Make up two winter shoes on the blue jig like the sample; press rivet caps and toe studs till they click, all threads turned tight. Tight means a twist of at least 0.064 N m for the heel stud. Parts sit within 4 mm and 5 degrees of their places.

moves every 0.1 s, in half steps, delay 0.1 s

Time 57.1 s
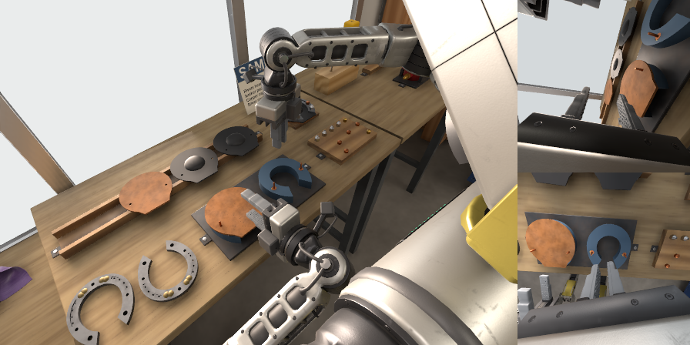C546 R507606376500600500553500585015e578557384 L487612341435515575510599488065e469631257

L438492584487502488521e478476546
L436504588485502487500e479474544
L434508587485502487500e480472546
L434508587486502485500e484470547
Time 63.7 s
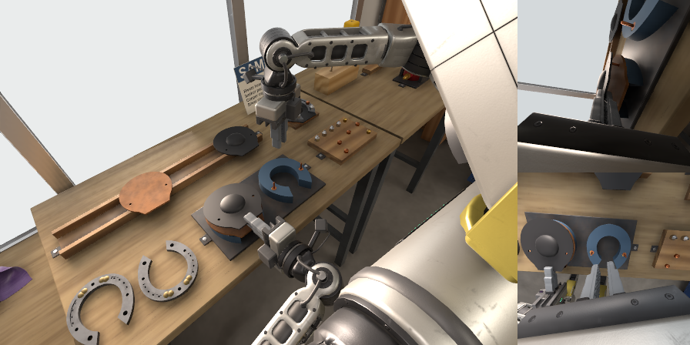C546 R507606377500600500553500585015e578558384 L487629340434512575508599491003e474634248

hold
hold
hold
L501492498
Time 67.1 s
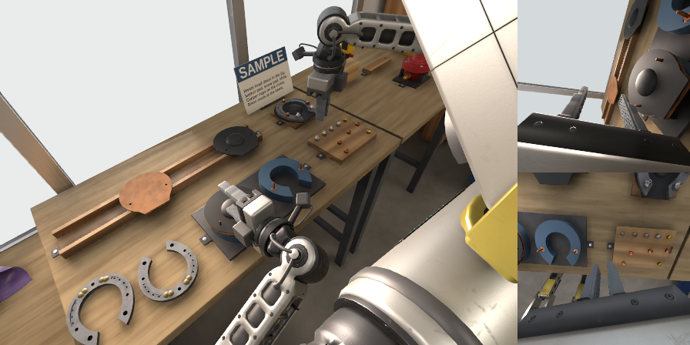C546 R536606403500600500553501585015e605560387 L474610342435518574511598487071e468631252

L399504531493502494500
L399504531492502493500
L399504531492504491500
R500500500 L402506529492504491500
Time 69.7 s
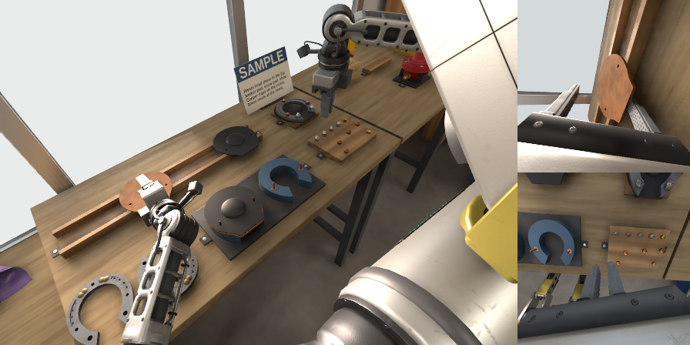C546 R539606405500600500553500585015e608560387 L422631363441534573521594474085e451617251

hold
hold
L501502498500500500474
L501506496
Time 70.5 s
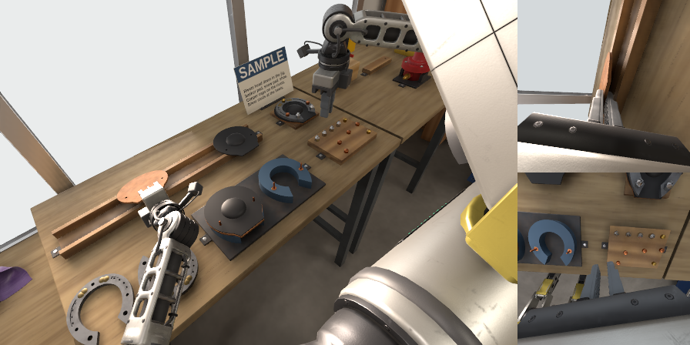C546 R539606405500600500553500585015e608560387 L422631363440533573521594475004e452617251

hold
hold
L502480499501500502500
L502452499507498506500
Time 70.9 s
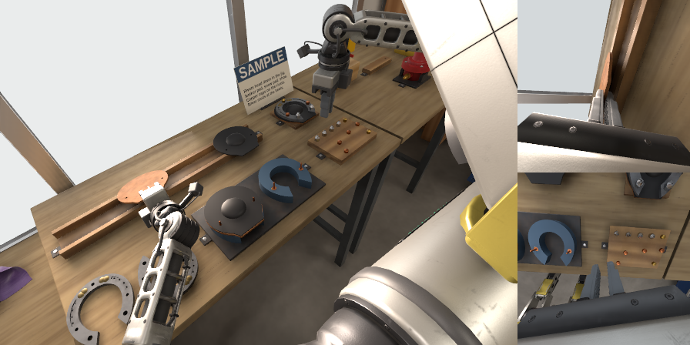C546 R539606405500600500553500585015e608560387 L422631363440532573521595475004e452617251

L504426501511496512500
L516424503513496512500
L547442504512496510500
L575466506508498507500
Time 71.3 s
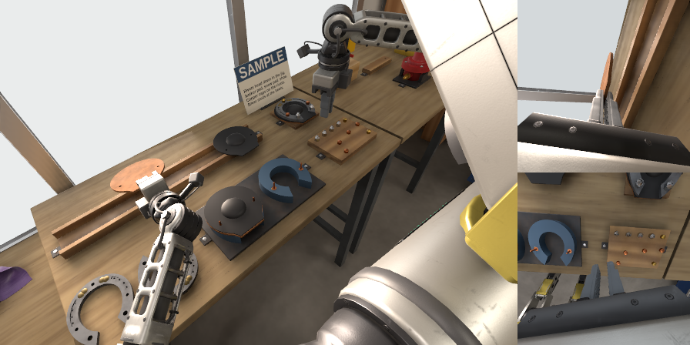C546 R539606405500600500553500585015e608560387 L424618363437523574515597482004e451617252

L596486508505500504500
L602496507503500503500
L604500508e540532535
L602498509501500502500e543528538
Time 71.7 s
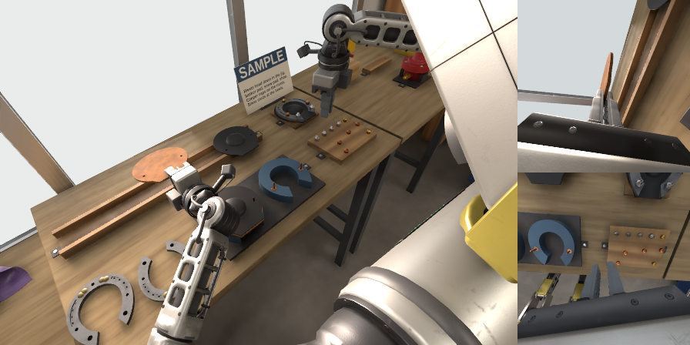C546 R539606405500600500553500585015e608560387 L444614364435518574512598486004e458623257

L602498509503500503500e549530540
L604500508e555530539
L604500508502500501500e557526540
L602498507502500501500
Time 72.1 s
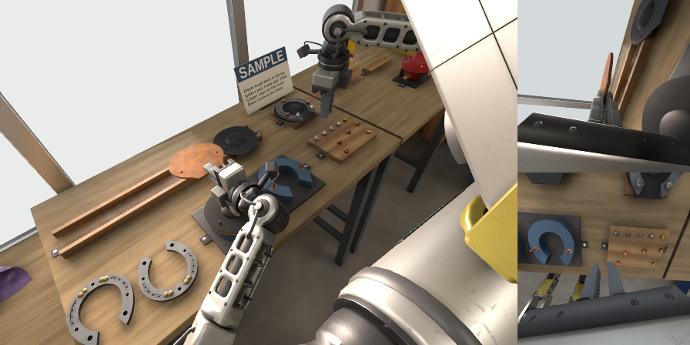C546 R539606405500600500553500585015e608560387 L466614366435516574510599488004e469630266

L602500507501500502500
L604500508503500503500
L604500508
L602500507502502501500
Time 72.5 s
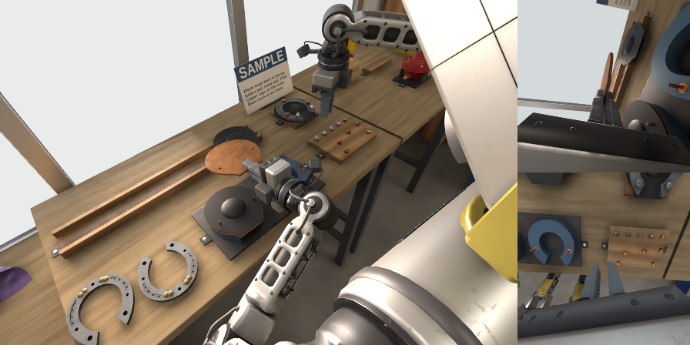C546 R538606405500600500553500585015e608560387 L489613367434514574509599489004e484634275

L602504509501502502500e563502533
L596512508e560500528
L574534505502500501500e547502512
L549556504502500501500e522502502
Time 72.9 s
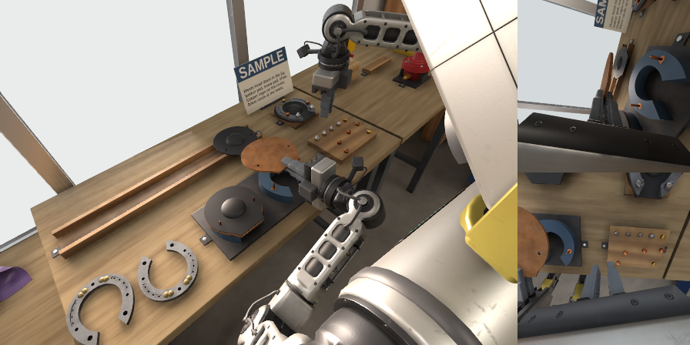C546 R539606405500600500553500585015e608560387 L511614369435512575507599491004e499635282

L524558503e502502499
L506546500
L500526500
hold
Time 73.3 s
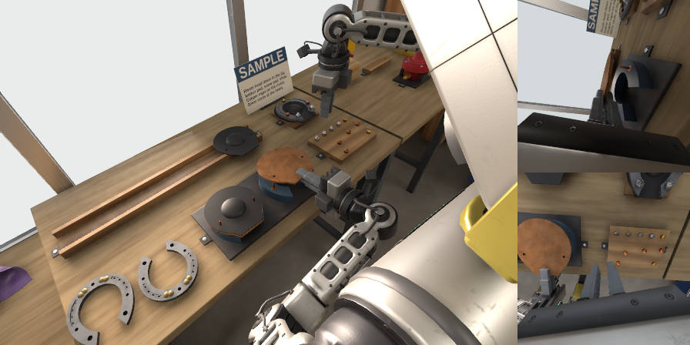C546 R539606405500600500553500585015e608560387 L518626369434511575507599491004e501636282

hold
hold
L498510499
L498520499
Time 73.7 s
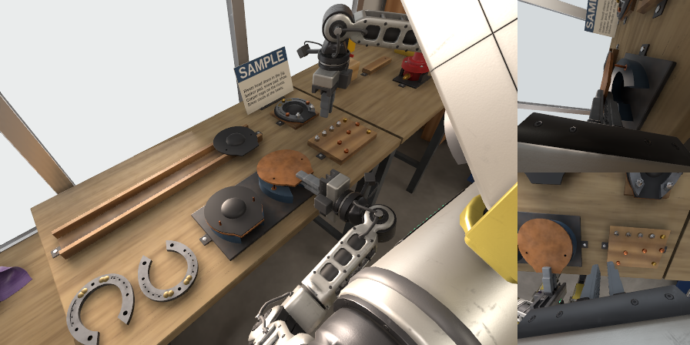C546 R539606405500600500553500585015e608560387 L518627369435511575507599491004e501636281

L498524499
L500522500
L500514500
L500506500
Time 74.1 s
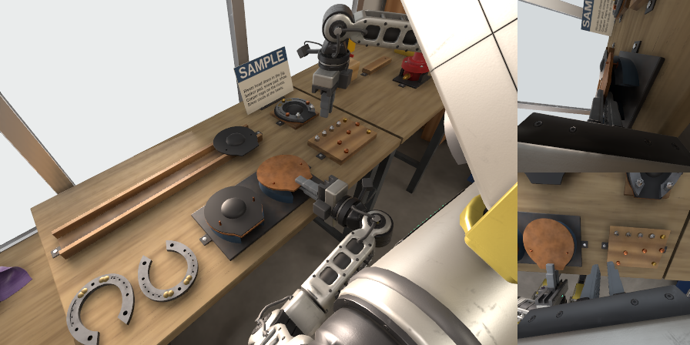C546 R539606405500600500553500585015e608560387 L518632369434511575507599491004e501636280

hold
hold
L500500500500500500511
hold
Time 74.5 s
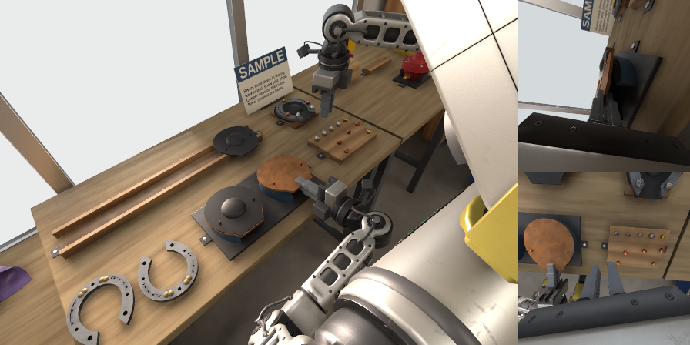C546 R539606405500600500553500585015e608560387 L518632369434511575507599492006e501636280

hold
hold
L500500500500500500512
hold
L500500500500500500512
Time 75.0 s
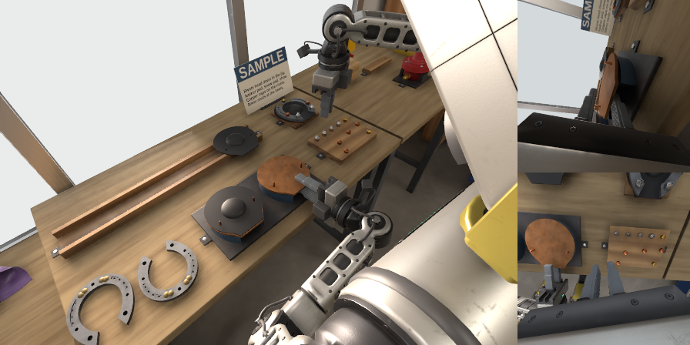C546 R539606405500600500553500585015e608560387 L518632369434511575507599492027e501636280

hold
L502498499
L509498490
L518498480
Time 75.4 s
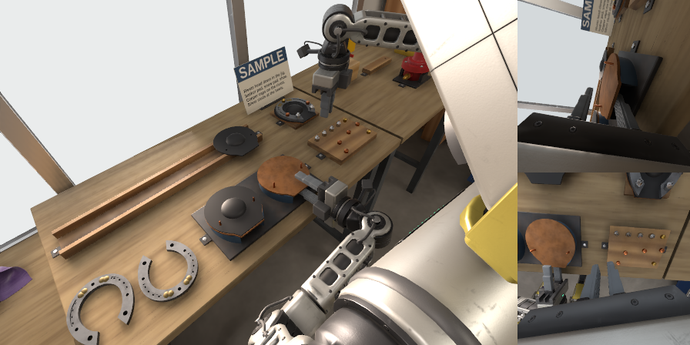C546 R539606405500600500553500585015e608560387 L518632369434511575507599492039e501636280

L521496479e504500499
L516492482e500496506
L510470488e501494511
L503444497e500490521
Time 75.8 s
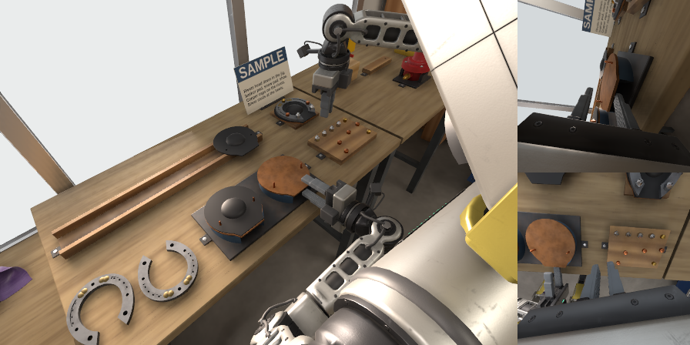C546 R539606405500600500553500585015e608560387 L522631365434511575507599492039e502636279

L496420505498498499500e495484536
L488412513497498497540e498480543
L470432537493500494540
L451460560490500491540
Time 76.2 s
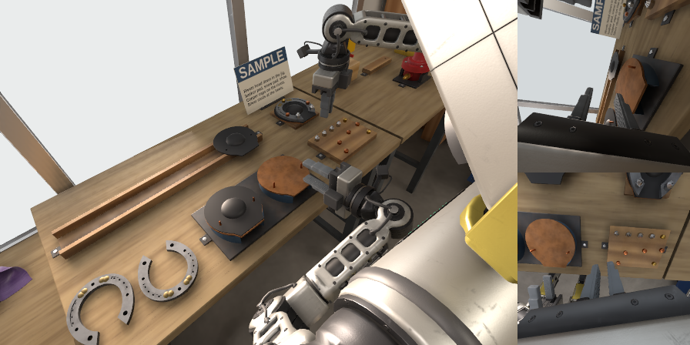C546 R539606405500600500553500585015e608560387 L521615366434513574508599490047e502633286

R500500500 L438484575487498488522
L432498582485498487500
L431506584485498487500
L431508584486498485500
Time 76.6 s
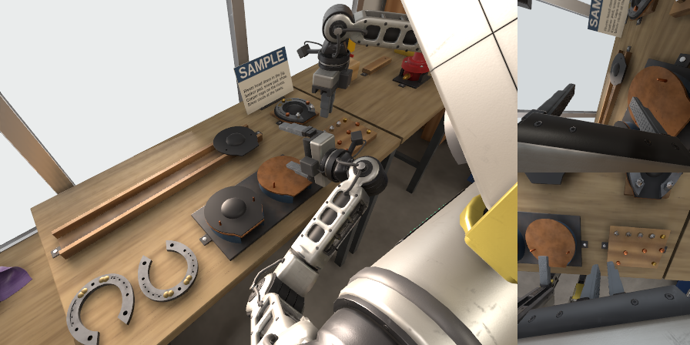C546 R539606405500600500553500585015e608560387 L508610381435525572517597481100e500628294

L431508584486498485500e484458545
L432510582486500485500
L438526574487500488500
L448544562489500488500
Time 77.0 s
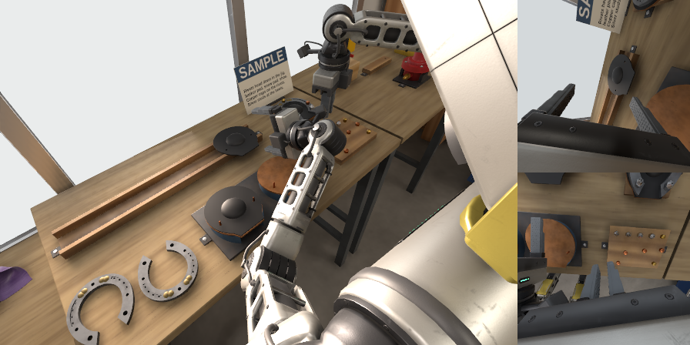C546 R539606405500600500553500585015e608560387 L493612400437540567527592471100e498619304

L468552538
L485548514499500498500
L497532503
L500512500
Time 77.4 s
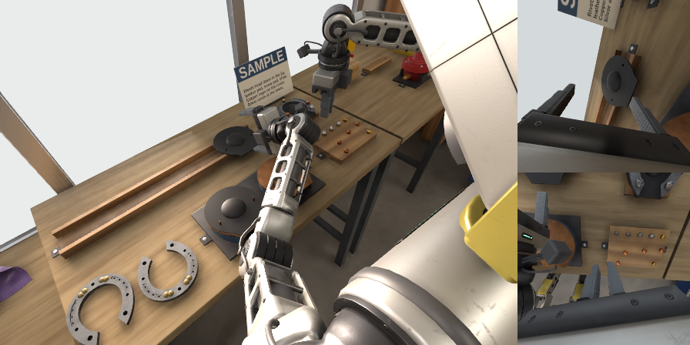C546 R539606405500600500553500585015e608560387 L486621409440547565532588466100e497615307

hold
hold
L489518507498500499500
L481532515
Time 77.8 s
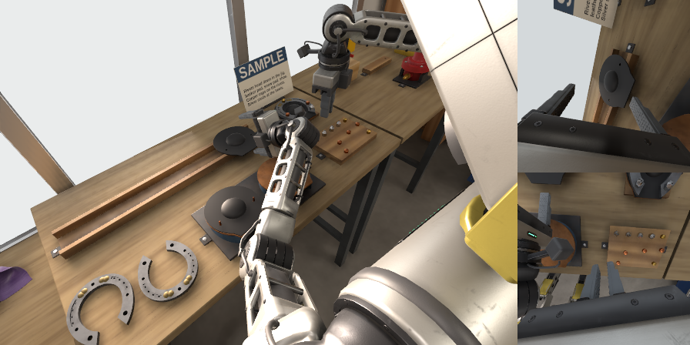C546 R539606405500600500553500585015e608560387 L486623409440547565532588466100e497616307

L478530518
L479522521
L479516523
L482514520
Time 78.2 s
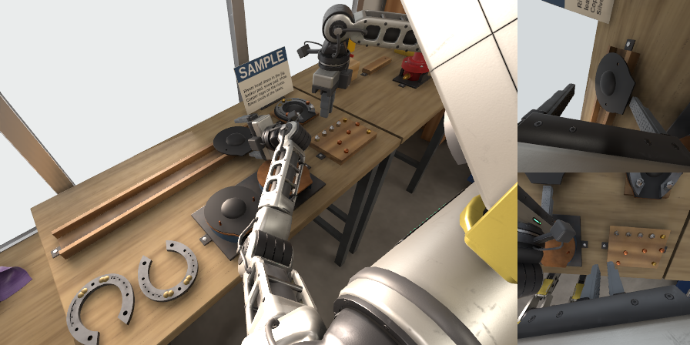C546 R539606405500600500553500585015e608560387 L482629413440547564532588465100e497614308

L490510512
hold
hold
L500498500500500500460
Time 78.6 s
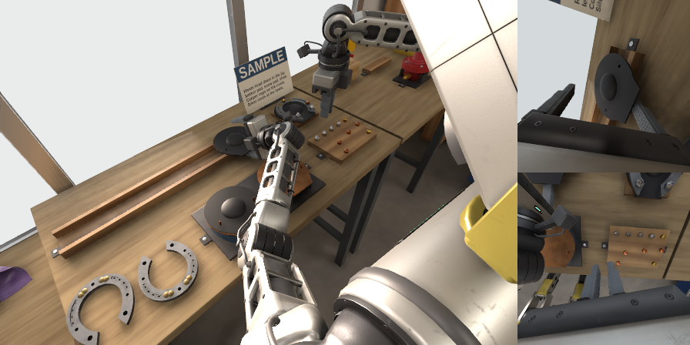C546 R539606405500600500553500585015e608560387 L479631415440547564532588465100e497612310

L500500500
hold
hold
L501500498500500500470
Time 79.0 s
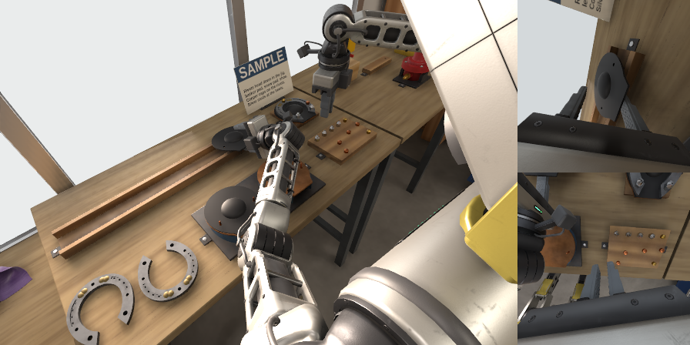C546 R539606405500600500553500585015e608560387 L479631415440547564532588465060e497612310

L503508497
L506516495
L506512495
hold
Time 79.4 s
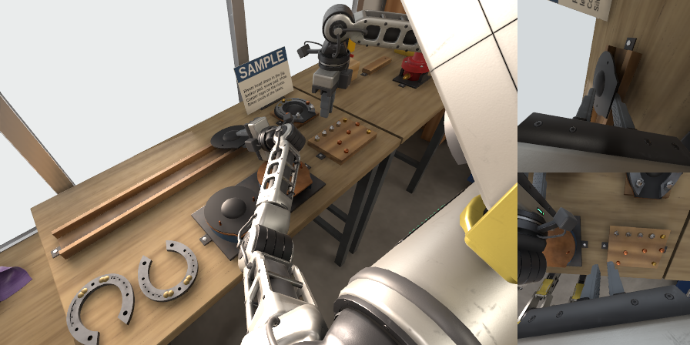C546 R539606405500600500553500585015e608560387 L480633415440547564532588465030e497613309

hold
L498500499500500500470
hold
hold
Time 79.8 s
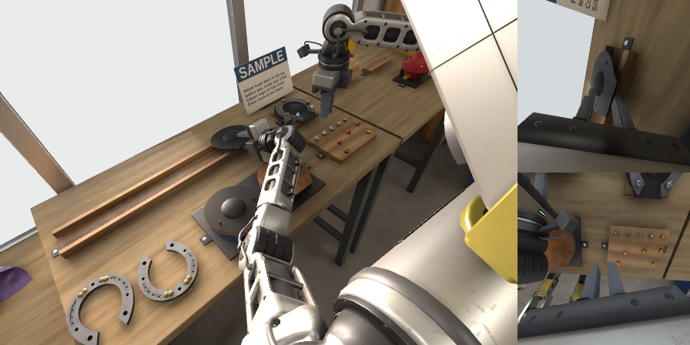C546 R539606405500600500553500585015e608560387 L480633415440547564532588465019e497613309

hold
hold
hold
L500486500505500504500
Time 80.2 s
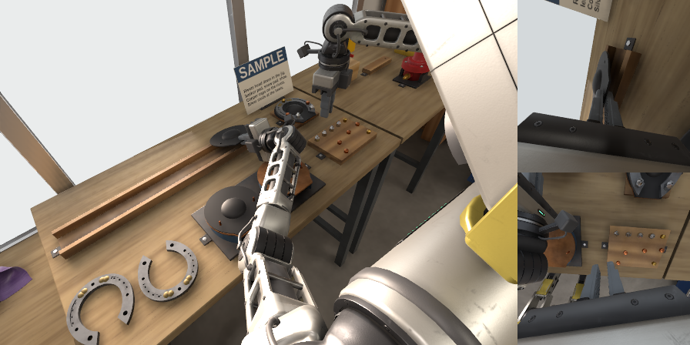C546 R539606404500600500553500585015e608560387 L480632415439546565531589466005e497613309

L500462500512502510500
L500442500518504516500
L502426501523504521500
L517434484521502519500
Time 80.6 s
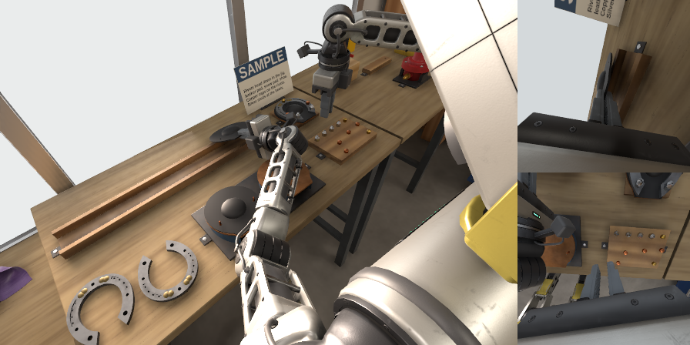C546 R539606405500600500553500585015e608560387 L480625415437535569523594474003e495614308

L532454462517502513500
L552474438512502510500
L565490423507500506500
L571498417503498505500e513538458
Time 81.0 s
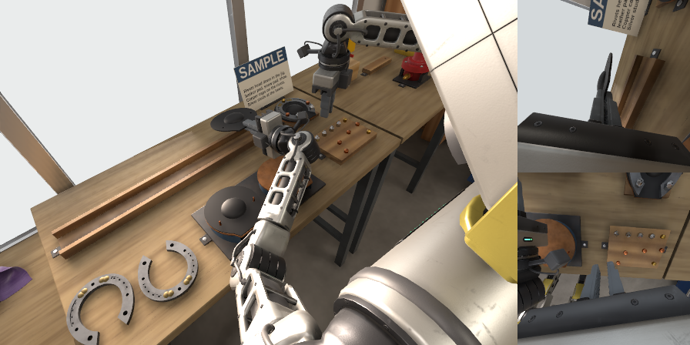C546 R539606405500600500553500585015e608560387 L486614407436519574512598486003e494620302

L569498416503498505500
L571498417503500503500
L571500417503500503500
L571504417505500504500
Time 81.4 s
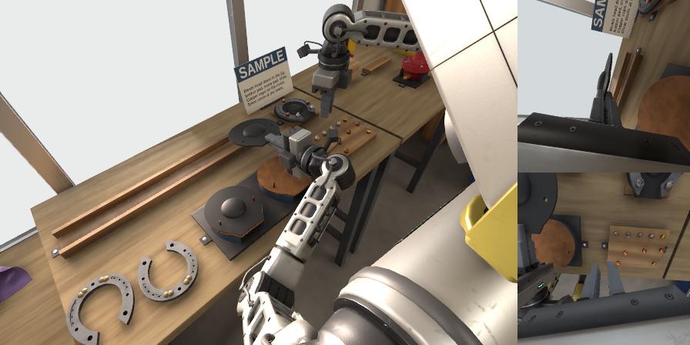C546 R539606405500600500553500585015e608560387 L502613389435516575510599488003e497628293

L568510420
L555532435503498503500e516520467
L538554455e501512477
L519560479e492508483
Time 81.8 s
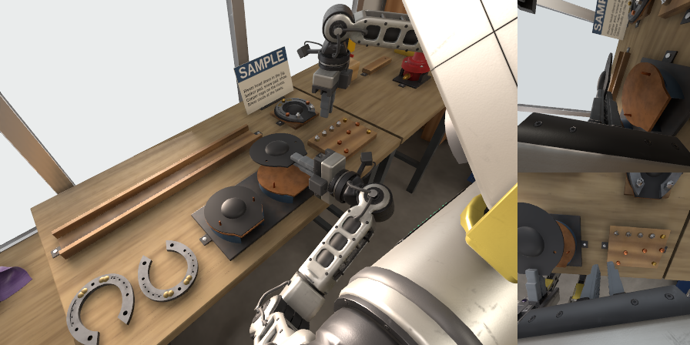C546 R539606404500600500553500585015e608560387 L516616372435512575508599491003e502634284

L506552493
L500530500
L500510500
hold
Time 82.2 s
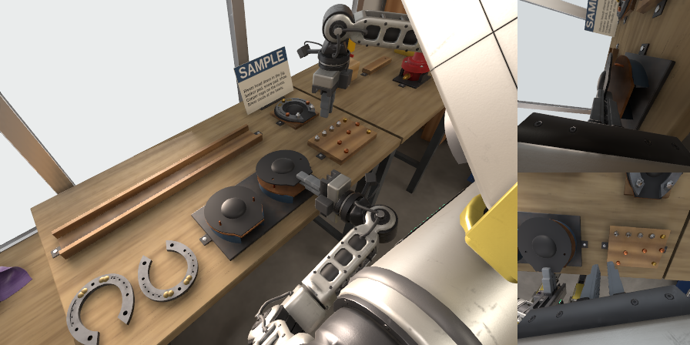C546 R539606405500600500553500585015e608560387 L518627369434512574508599491003e501635281

hold
L502506501
L502514499
L502516499
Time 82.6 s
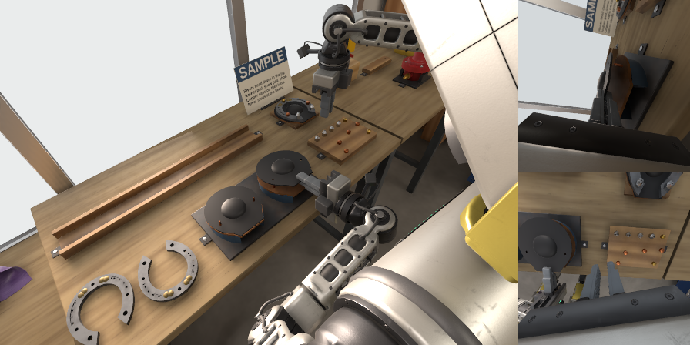C546 R539606405500600500553500585015e608560387 L518628369434512574508599491003e501635281

L501516498
L500510500
hold
hold
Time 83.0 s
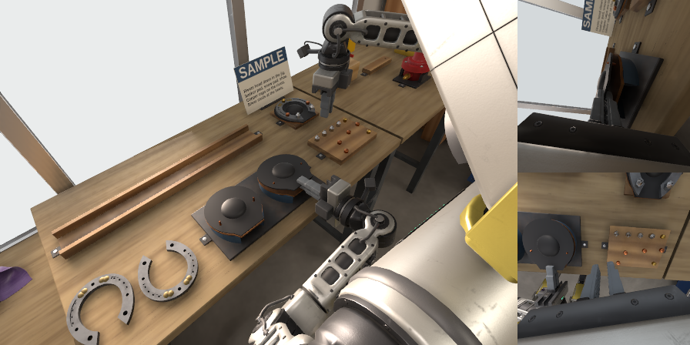C546 R539606405500600500553500585015e608560387 L519631369434512575508599491003e501636280

L500500500500502500510
hold
hold
hold
